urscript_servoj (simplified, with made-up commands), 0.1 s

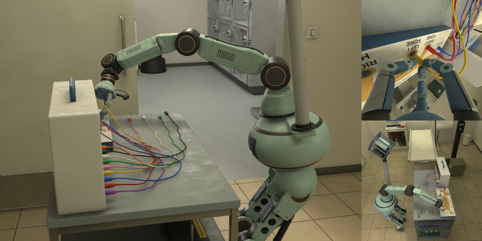R joints 9 57 48 53 75 -105, 687 82 86, 13 75 -65, 16 63 76, 10, tips 0 -19 147, 10 4 147, -8 4 146. Torso joints 272. Base. Camera 329 1868 621, 2 -95 -30, -100 -1 -1
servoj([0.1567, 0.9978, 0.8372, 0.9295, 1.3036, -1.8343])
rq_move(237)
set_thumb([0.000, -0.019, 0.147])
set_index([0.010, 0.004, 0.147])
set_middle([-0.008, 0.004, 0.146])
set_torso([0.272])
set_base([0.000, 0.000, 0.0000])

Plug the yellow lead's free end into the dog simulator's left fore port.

servoj([0.1453, 0.9961, 0.8348, 0.8844, 1.2828, -1.8262])
rq_move(255)
set_index([0.003, 0.004, 0.144])
set_middle([0.000, 0.003, 0.142])
set_base([0.000, 0.000, 0.0001])
